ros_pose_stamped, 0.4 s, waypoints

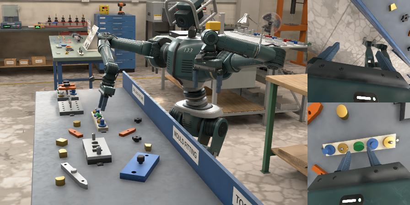R 440 -246 81, 25 -10 -96, -40 -92 0, 47. L 339 359 285, 0 0 -100, 0 -100 0, 110. Base. Camera 1603 1337 666, -67 -69 -27, -72 69 2
right_pose: {position: {x: 0.4404, y: -0.2458, z: 0.0807}, orientation: {x: 0.970, y: -0.204, z: 0.132, w: 0.025}}
right_gripper: {position: 0.0474}
left_pose: {position: {x: 0.3388, y: 0.3589, z: 0.2850}, orientation: {x: 1.000, y: 0.001, z: 0.001, w: 0.000}}
left_gripper: {position: 0.1100}
base: {forward: 0.0000, left: 0.0000, turn_left: 0.000}

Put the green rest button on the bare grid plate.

right_pose: {position: {x: 0.4449, y: -0.2492, z: 0.0424}, orientation: {x: 0.973, y: -0.187, z: 0.133, w: 0.023}}
left_pose: {position: {x: 0.3390, y: 0.3585, z: 0.2850}, orientation: {x: 1.000, y: 0.001, z: 0.001, w: 0.000}}
base: {forward: -0.0001, left: 0.0002, turn_left: 0.000}
